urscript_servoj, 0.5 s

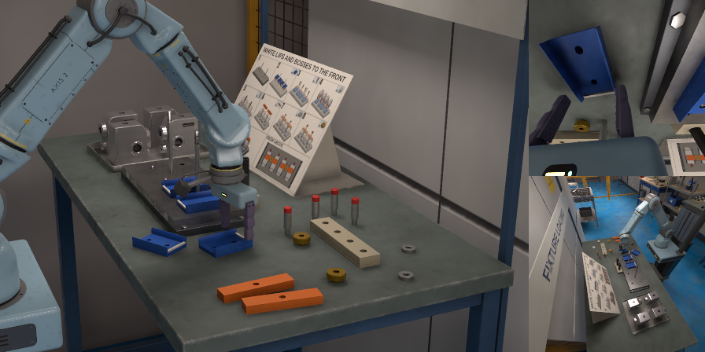R joints -5 37 1 109 -11 39 -17, 546 43 38, 1 0 -100, -21 98 0, 69. Torso joints 522. Base. Camera -53 -1456 707, 39 86 -33, 91 -41 0
servoj([-0.0804, 0.6386, 0.0108, 1.9041, -0.1914, 0.6879, -0.2881])
rq_move(12)
set_torso([0.522])
set_base([0.000, 0.000, 0.0000])

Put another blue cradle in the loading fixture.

servoj([-0.0763, 0.6827, 0.0109, 1.9114, -0.1762, 0.6262, -0.2729])
